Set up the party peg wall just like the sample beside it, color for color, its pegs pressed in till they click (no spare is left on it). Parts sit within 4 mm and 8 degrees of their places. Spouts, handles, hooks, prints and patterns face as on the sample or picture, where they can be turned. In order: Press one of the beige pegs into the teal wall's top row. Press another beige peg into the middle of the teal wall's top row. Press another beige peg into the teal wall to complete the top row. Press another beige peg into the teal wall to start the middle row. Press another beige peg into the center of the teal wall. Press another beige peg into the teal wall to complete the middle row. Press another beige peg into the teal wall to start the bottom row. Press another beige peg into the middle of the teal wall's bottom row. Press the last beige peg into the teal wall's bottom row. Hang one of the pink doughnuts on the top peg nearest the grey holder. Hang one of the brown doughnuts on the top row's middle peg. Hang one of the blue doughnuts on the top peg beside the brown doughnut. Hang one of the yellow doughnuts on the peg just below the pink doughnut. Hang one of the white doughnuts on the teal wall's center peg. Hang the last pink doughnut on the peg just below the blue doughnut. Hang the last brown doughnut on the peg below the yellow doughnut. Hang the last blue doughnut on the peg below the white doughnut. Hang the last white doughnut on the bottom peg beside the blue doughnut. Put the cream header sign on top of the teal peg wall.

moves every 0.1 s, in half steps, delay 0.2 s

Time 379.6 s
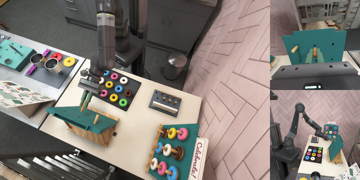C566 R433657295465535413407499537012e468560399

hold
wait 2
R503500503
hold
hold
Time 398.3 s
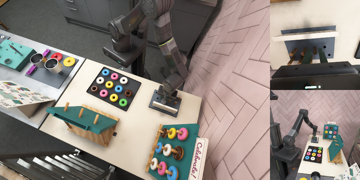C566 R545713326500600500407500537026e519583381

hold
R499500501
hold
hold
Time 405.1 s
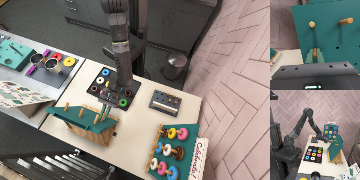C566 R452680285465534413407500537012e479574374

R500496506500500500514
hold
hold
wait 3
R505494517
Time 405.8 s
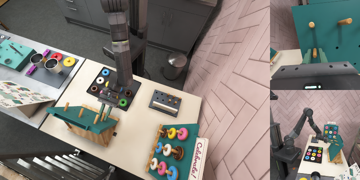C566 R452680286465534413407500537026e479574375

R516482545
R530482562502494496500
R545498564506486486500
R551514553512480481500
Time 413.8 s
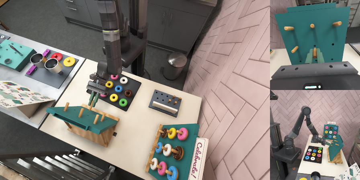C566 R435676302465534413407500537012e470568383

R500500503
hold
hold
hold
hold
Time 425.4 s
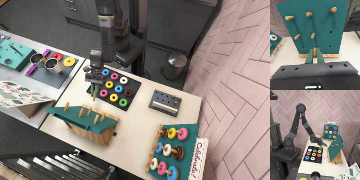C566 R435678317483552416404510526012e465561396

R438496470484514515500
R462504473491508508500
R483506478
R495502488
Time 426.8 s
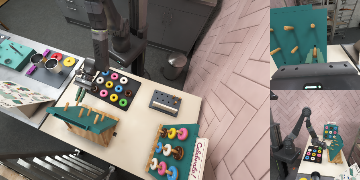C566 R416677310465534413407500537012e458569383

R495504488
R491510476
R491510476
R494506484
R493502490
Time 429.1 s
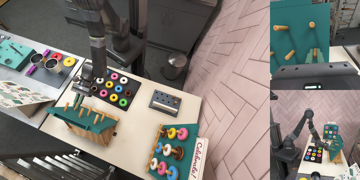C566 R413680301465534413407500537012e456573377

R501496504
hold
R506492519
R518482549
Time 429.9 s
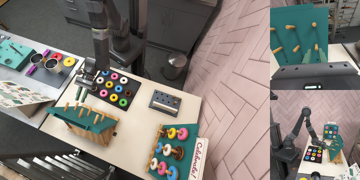C566 R420677311468537413406502535026e458568384

R594518514525480477500
R597520508526482478500
R600520506529484479500
R607520505529484479500
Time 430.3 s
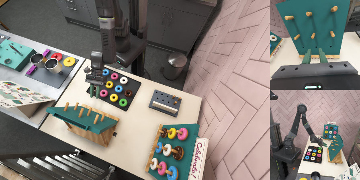C566 R440680317487556418404513524026e466562395

R612518506531486480500
R614516506532490482500
R617514509533492483500
R620514509533492486500
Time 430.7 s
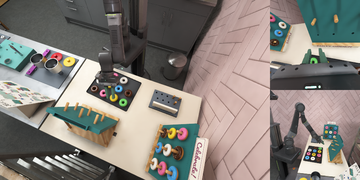C566 R464684317505573432404523518026e473560399

R620512509532494490500
R617510512530496494500
R615508514529498496500
R613508513527500497500
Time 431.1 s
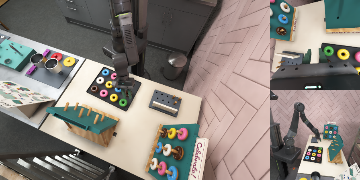C566 R489687319514587452406527520026e480560400

R610508513527500500500
R607508513524500502500
R606508514522502504500
R605508517521504505500
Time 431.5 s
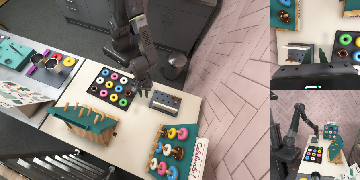C566 R514689322515594471406523525026e491563398

R604508519520504507500
R604510519521504508500
R602514520519506509500
R602520520517506509500
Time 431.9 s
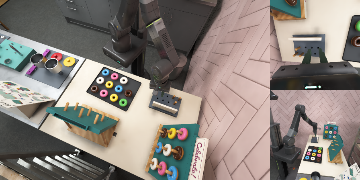C566 R537691325509599486406513531026e503568394

R593528521514506506500
R573536517511504506500
R546536512507502505500
R518530505
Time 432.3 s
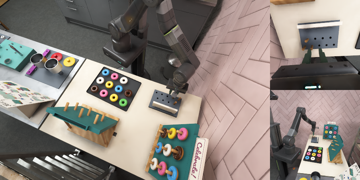C566 R559697329501600498407502537026e518577390

R501520501
hold
hold
R500498500
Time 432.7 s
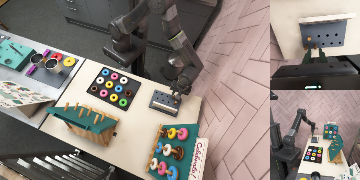C566 R563703330500600500407500537026e525582388

hold
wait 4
R494498500
hold
hold
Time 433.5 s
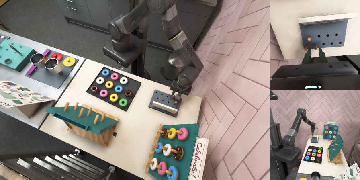C566 R564703330500600500407500537026e525583388

hold
R497526500
R494552500
R494558500
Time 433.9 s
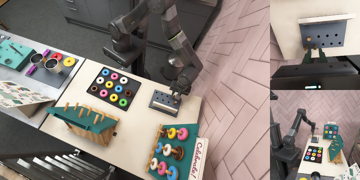C566 R563703330500600500407500537026e525582388

R497548500501500499474
R499530501
R499512501
R499504501
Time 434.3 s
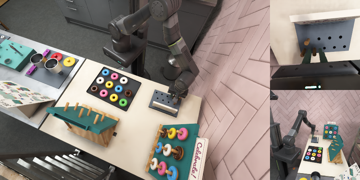C566 R562715330500600500407500537026e528588383

hold
hold
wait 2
R497466500
R492434500
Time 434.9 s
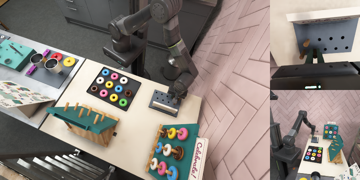C566 R563716330500600500407500537012e529589383

R465426500495498494500
R435440497491496487500
R412462496487494482500
R398484496484492482500
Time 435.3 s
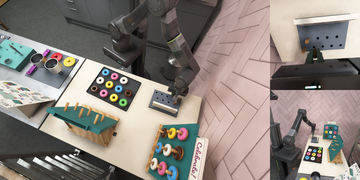C566 R560705329502600499407503536012e523582387

R394498494479492484500
R394502494478494485500
R391504494474496489500
R391506491469498490500
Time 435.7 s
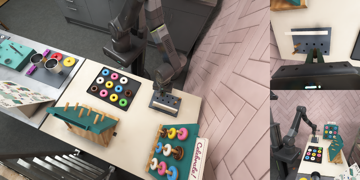C566 R538701328516598487407520530012e507571391

R394506486466500496500
R398504477463500501500
R405504473463502507500
R408502473463504510500
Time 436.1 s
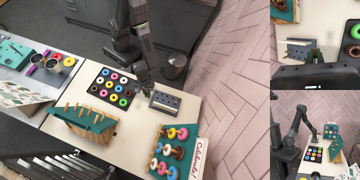C566 R515702326524591466408532522012e495567391

R415500475463504513500
R415498475464506514500
R422494474465510515500
R430490477468512518500
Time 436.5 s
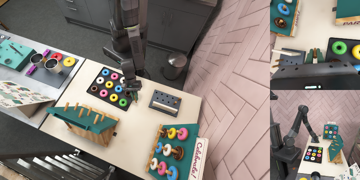C566 R495702320517579441406531514012e490568386

R437488476471514521500
R442488478474516522500
R446486476474518522500
R447484475475520523500
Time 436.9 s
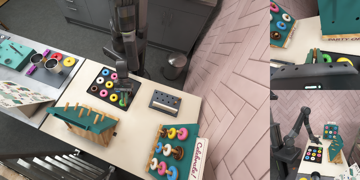C566 R479700315501564423404522516012e488572379

R449482474478520523500
R449484471479520522500
R453490467481518520500
R460494466486516518500
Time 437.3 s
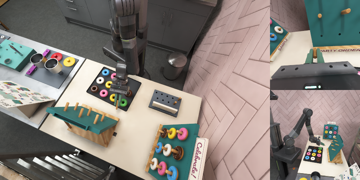C566 R467697309480547414404508527012e489577373

R473500471493510510500
R485504478
R493502487
hold
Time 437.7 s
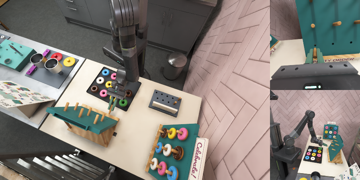C566 R459696302465535413407500537012e488583366

hold
hold
R500500503499500501500
R500500500
R495504488
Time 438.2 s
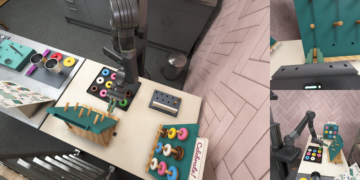C566 R458696300465535413407500537012e487584365

R491508478
R490508480
R492506486
R493504490
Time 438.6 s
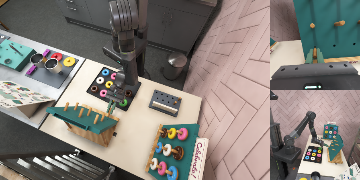C566 R457698297465534413407500538012e487585363

R496502493
R497500497
R499500499
hold
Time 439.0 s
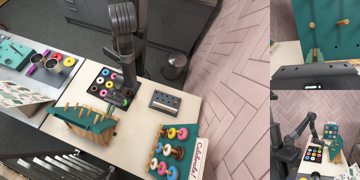C566 R456699294465534413407500537012e486587361

hold
R496502493
R492504486
R491506481
R490508480
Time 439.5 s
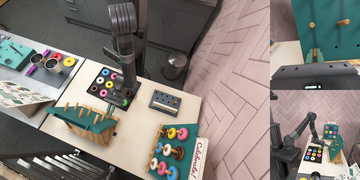C566 R455699293465534413407500538012e485587361

R492506483
hold
R497502494
R500498503
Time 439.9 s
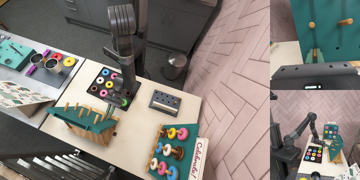C566 R455700292465534413407500537012e485588359

R500498506
hold
hold
R498498504500500500514
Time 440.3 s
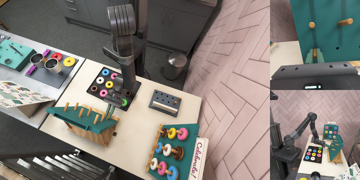C566 R455700292465534413407500537012e485588360

hold
hold
hold
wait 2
R508492517
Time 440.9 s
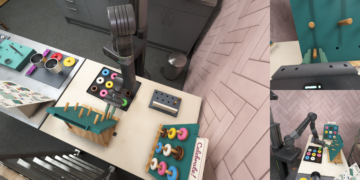C566 R455700292465534413407500537026e485588360

R518480546
R533478559503494494500
R546486553509486486500
R554496538514482479500
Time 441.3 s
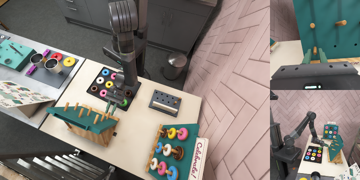C566 R458697298466535413407500537026e487586362

R556502522517480477500
R557506512518478478500
R558506510519478477500
R561504507522480477500
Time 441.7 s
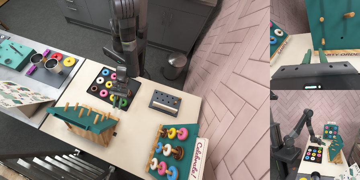C566 R470697305484548414404512524026e488578372

R565502506524480478500
R571502506525482480500
R576500506526484481500
R579496506530488483500
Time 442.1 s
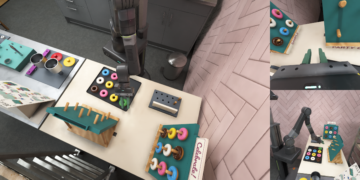C566 R484698306506563422404525512026e488573378

R583494508533490486500
R589490508533492486500
R590488510536496489500
R593486510536496494500
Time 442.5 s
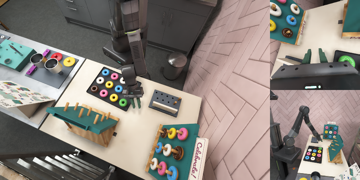C566 R502698307521577440407534511026e490569384

R597486511536498497500
R599486513537502502500
R597488514534504507500
R595494518532504511500
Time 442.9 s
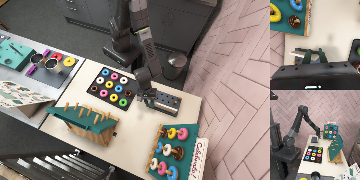C566 R523695309525590463408533520026e496569387

R597502523529506514500
R595508527526508517500
R593512531525508518500
R584518532522508518500
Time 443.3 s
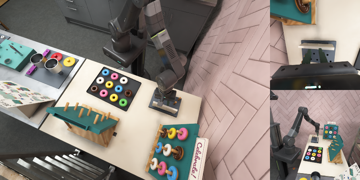C566 R545695312514598485406518530026e508574385

R567526528516506515500
R544530519511504509500
R518526508
R503518503
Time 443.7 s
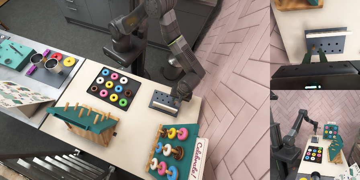C566 R563700318501600499407501537026e522584383

hold
R497500500
hold
hold
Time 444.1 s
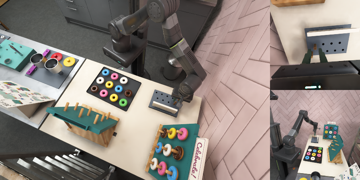C566 R564703319500600500407500537026e525587381

hold
R499526501
R499552501
R497558500
R497548500499500501474
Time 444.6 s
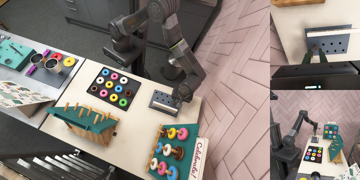C566 R564705319500600500407500537026e526588381

R497530503
R500512503
R499504501
hold
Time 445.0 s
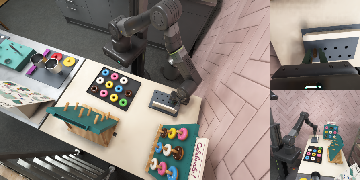C566 R564716319499600500407500537026e529594377

hold
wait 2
R499468501
R494434500
R477414499497498494500
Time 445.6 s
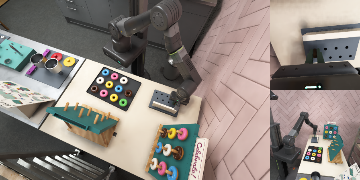C566 R564716319500600500407500537012e529594377

R456414497493496490500
R435426494489494488500
R418442491485492487500
R409460486481490485500
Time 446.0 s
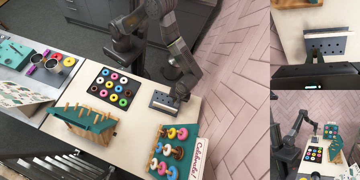C566 R559700318504600497407505536012e521583383

R403474486479492486500
R400490486478494488500
R397502486476494489500
R397510486473496492500
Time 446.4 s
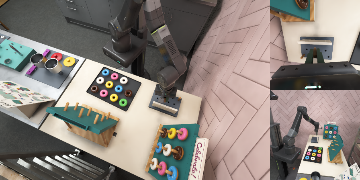C566 R540690316515598484406519528012e505571389

R399512487473498495500
R397514491472500499500
R396516493467502503500
R394516494466504507500
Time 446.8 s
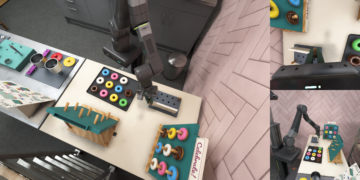C566 R517692312523591466407530520012e493567390

R394514497467506508500
R397512500467508511500
R395510501467508514500
R397508503468510516500
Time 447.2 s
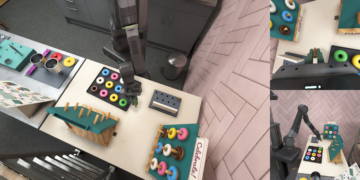C566 R494695311518581444406531515012e486566388

R405504506470514517500
R412500508472516520500
R418498508474518522500
R422494507474518522500
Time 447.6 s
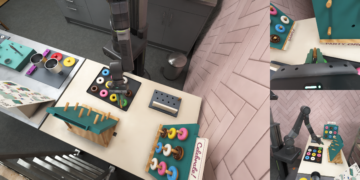C566 R472697312504567425404523515012e481569382

R423494505476518522500
R425494501479520522500
R429494497479520522500
R437496490482518519500
